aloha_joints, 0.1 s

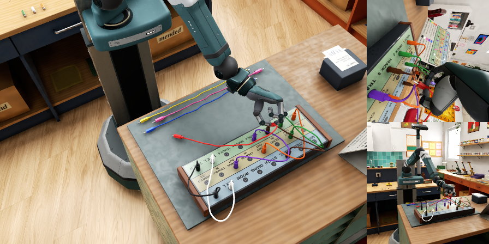R joints -28 47 98 -31 -62, 701 314 155, 80 -18 -57, 29 95 10, 1, tips 18 35 106, 24 56 108, 6 45 63. Torso joints 706. Base. Camera 1245 -135 1147, -56 16 -81, 38 92 -7
[-0.487, 0.821, 1.704, -0.549, -1.090, 0.01, 0.018, 0.035, 0.106, 0.024, 0.056, 0.108, 0.006, 0.045, 0.063, 0.706, 0.000, 0.000, 0.000]

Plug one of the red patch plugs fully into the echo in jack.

[-0.479, 0.946, 1.571, -0.545, -1.092, 0.00, 0.019, 0.045, 0.101, 0.021, 0.045, 0.101, 0.006, 0.044, 0.063, 0.706, 0.000, 0.000, 0.000]
